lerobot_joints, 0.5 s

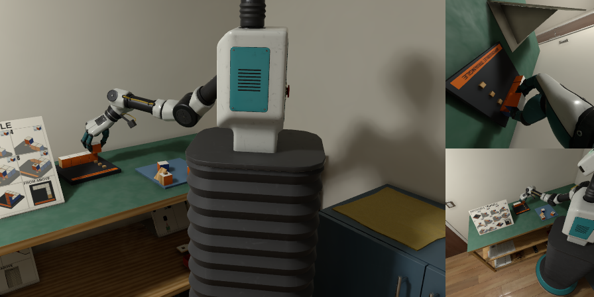R joints 39 24 57 43 -60 -77, 638 -428 89, 35 -30 -88, 65 76 0, 31, tips 16 23 125, 24 68 125, 7 68 125, -10 43 56, -22 41 51. Torso joints 453. Base. Camera -100 1121 639, 14 -94 -32, -99 -15 1
{"j1.pos": 39.3, "j2.pos": 24.4, "j3.pos": 56.8, "j4.pos": 43.4, "j5.pos": -59.6, "j6.pos": -77.0, "grip.pos": 32, "thumb_x.pos": 16.0, "thumb_y.pos": 22.7, "thumb_z.pos": 124.6, "index_x.pos": 23.9, "index_y.pos": 68.4, "index_z.pos": 125.4, "middle_x.pos": 6.6, "middle_y.pos": 68.4, "middle_z.pos": 125.5, "ring_x.pos": -9.8, "ring_y.pos": 43.1, "ring_z.pos": 55.6, "little_x.pos": -21.9, "little_y.pos": 41.4, "little_z.pos": 50.8, "t1.pos": 453.2, "forward.pos": 0.0, "left.pos": 0.0, "turn_left.pos": 0.0}

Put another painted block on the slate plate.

{"j1.pos": 39.6, "j2.pos": 23.3, "j3.pos": 51.3, "j4.pos": 44.2, "j5.pos": -55.0, "j6.pos": -81.1, "grip.pos": 17, "thumb_x.pos": 18.3, "thumb_y.pos": 41.7, "thumb_z.pos": 119.5, "index_x.pos": 22.6, "index_y.pos": 57.8, "index_z.pos": 122.7, "middle_x.pos": 6.1, "middle_y.pos": 59.2, "middle_z.pos": 122.6, "ring_x.pos": -9.9, "ring_y.pos": 42.5, "ring_z.pos": 55.7, "little_x.pos": -21.6, "little_y.pos": 41.4, "little_z.pos": 50.8, "t1.pos": 453.2, "forward.pos": 0.0, "left.pos": 0.0, "turn_left.pos": 0.0}
